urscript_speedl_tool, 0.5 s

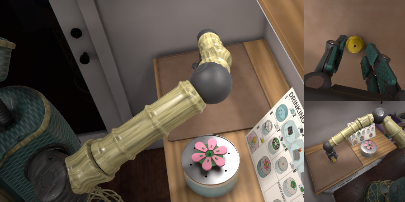R 88 1083 1074, -1 100 1, -28 -1 96, 41. Base. Camera 1142, -12 74 66, 99 16 0

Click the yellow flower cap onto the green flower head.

speedl(in_tool([-0.001, 0.001, 0.048, 0.00, 0.00, 0.00]), a=5)
rq_move(162)
set_base([0.000, 0.000, 0.000])
